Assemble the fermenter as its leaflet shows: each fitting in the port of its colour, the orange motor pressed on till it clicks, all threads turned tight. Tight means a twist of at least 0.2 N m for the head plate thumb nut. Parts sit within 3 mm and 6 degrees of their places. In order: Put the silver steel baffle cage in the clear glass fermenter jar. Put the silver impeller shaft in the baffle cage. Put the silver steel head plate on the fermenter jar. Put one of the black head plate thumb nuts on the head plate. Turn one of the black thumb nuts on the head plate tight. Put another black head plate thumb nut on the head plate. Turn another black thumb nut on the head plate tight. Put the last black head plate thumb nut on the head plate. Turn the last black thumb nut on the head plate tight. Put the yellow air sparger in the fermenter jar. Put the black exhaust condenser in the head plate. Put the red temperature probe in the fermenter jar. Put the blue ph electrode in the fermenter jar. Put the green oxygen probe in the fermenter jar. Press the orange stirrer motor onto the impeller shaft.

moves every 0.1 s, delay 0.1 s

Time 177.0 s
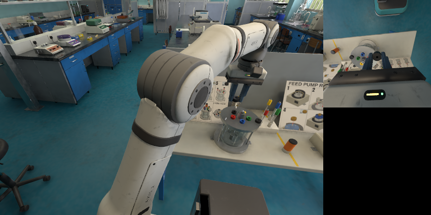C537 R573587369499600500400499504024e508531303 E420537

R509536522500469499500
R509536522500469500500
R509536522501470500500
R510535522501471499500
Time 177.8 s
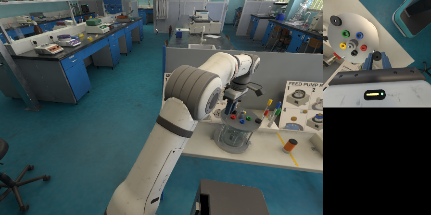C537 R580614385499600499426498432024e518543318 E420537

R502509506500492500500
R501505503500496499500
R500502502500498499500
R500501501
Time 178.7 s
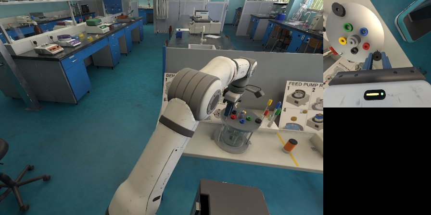C537 R581618388500600499432499426024e519545320 E420537

R499513502
R500510501
R500508501
R500508500
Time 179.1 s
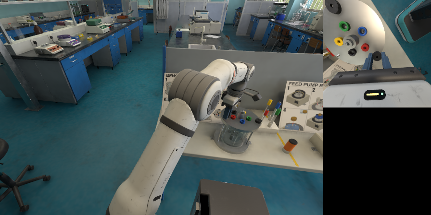C537 R581623388500600499433499426024e520546320 E420537

R499507500
R499507500500503500500
R500504500500522500500
R500502500500543500500
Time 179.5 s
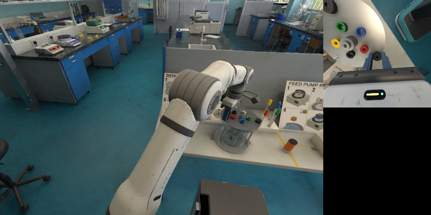C537 R581625388500600499424499435024e520546321 E420537

R500502500500554500500
R500501500500556500500
R500501500500556500500
R500501500500557500500
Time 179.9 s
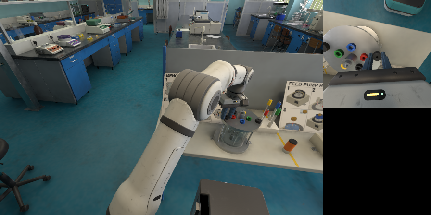C537 R581625388500600499400500507024e520546321 E420537

R500501500500557501500
R500501500500556501500
R500501500500556500500
R500501500500557500500
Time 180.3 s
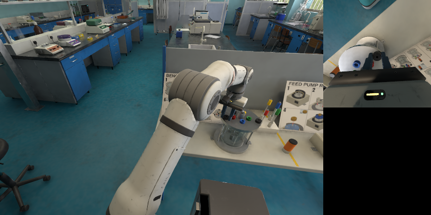C537 R581625388501600499436501577024e519546321 E420537

R500501500500557501500
R500501500500556501500
R500501500500556501500
R500501500500557500500
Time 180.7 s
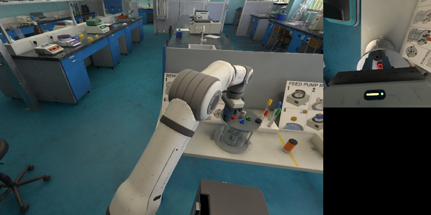C537 R581625388500600499511501599024e520546321 E420537

R500501500500557500500
R500501500500557501500
R500501500500556501500
R500501501500556500500
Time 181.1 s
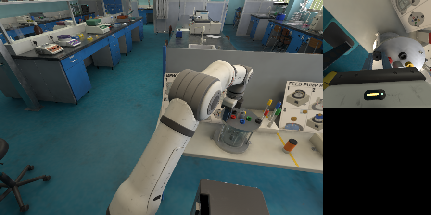C537 R581625388500600499580501560024e520546321 E420537

R500501501500557500500
R500501501500557500500
R500501501500556500500
R500501501500553500500
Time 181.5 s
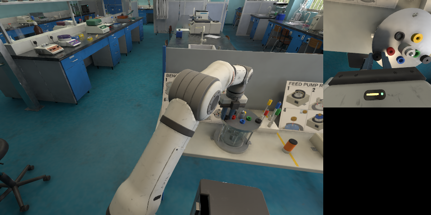C537 R581625388500600498599499484024e520546321 E420537

R500501501500534500500
R500501501500514500500
hold
hold
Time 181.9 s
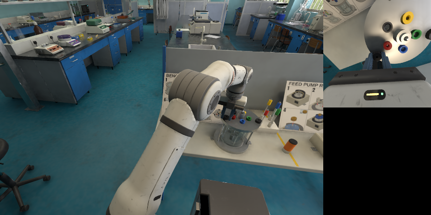C537 R581625388500600498589499455024e520546321 E420537

R500500500 B500500500
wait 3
R500500500500500500510
R500500500500500500507
hold
hold
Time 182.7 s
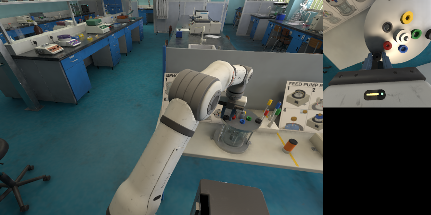C537 R581625388500600498589499455031e520546321 E420537

R500500500500498500500
R500500501500481500500
R500500501500460501500
R499500500500447501500
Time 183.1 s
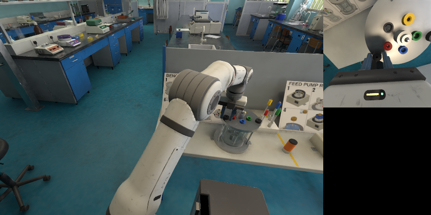C537 R581625388500600498596499472031e520547321 E420537

R500500499500444500500
R500500500500443500500
R500500500500443500500
R500500500500443500500
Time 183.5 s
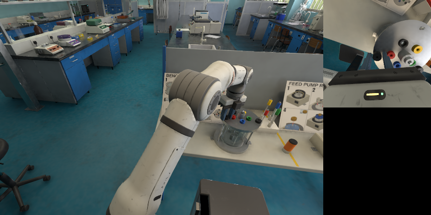C537 R581625388500600498587501550031e520547321 E420537

R499500500500443500500
R499500500500443500500
R500500500499443500500
R500499500499443500500
